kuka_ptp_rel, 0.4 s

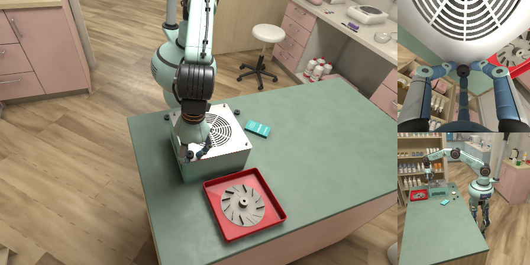R joints 112 59 53 4 70 -37, -252 -628 1005, 0 0 -100, 24 -97 0, 33, tips 0 -25 146, 21 12 147, -21 12 146. Torso joints 318. Base. Camera -414 -1019 1560, 29 61 -74, 93 -35 7

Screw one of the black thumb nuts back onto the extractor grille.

PTP_REL {A1 0.07, A2 0.19, A3 -0.41, A4 0.23, A5 0.47, A6 -47.83}
GRIP(32.2)
